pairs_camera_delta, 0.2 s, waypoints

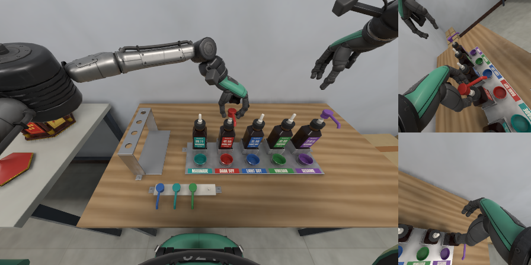R 370 -162 404, 0 68 73, 28 -70 65, 52, tips 15 13 124, 23 80 126, 6 80 125, -10 40 66, -21 39 60. L 115 -65 471, 1 70 71, -100 3 -1, 33, tips 15 -22 124, 24 -71 125, 6 -71 125, -10 -40 62, -22 -40 56. Base. Head 0 41. Camera 519, 0 -68 -73

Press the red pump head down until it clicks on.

R: position x=+0 y=+0 z=+0 grip=+1 thumb thumb_x=+0 thumb_y=+0 thumb_z=+0 index index_x=+0 index_y=+0 index_z=+0 middle middle_x=+0 middle_y=+0 middle_z=+0 ring ring_x=+0 ring_y=+0 ring_z=+0 little little_x=+0 little_y=+0 little_z=+0 | L: position x=+0 y=-5 z=-6 grip=+1 thumb thumb_x=+0 thumb_y=+0 thumb_z=+0 index index_x=+0 index_y=-1 index_z=+1 middle middle_x=+1 middle_y=+0 middle_z=+0 ring ring_x=+0 ring_y=-1 ring_z=+2 little little_x=+0 little_y=-1 little_z=+1 | base forward=+0 left=+0 turn_left=+0.0
